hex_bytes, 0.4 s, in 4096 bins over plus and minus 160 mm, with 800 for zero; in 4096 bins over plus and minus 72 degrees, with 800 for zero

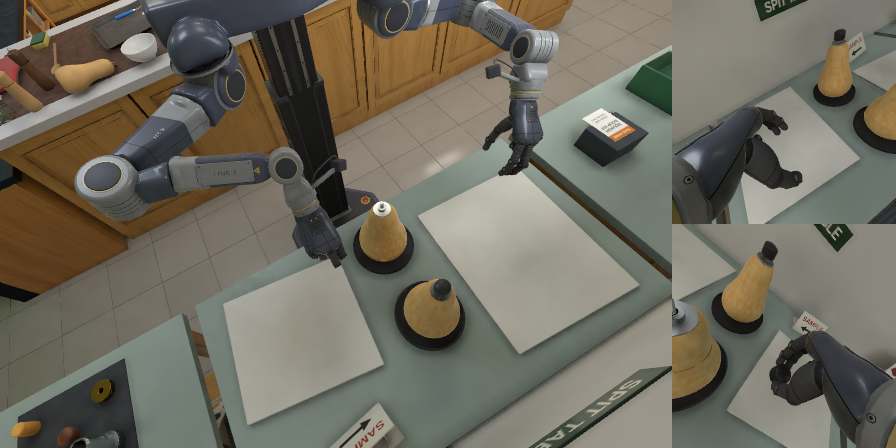R -102 676 303, 0 100 -1, 45 0 -89, 24, tips 15 27 124, 24 65 125, 5 66 125, -10 43 56, -22 42 51. L 305 649 513, -34 93 -10, -29 0 96, 70, tips 15 -5 124, 24 -89 125, 6 -89 125, -10 -40 66, -21 -39 60. Base. Camera 866, -12 87 48, 99 14 0

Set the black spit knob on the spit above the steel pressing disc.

B4E77B4F27FB8056CCE888008008008008008008008008008008008008008008007FB800800800800800466800800800800800800800800800800800800800800800800800800
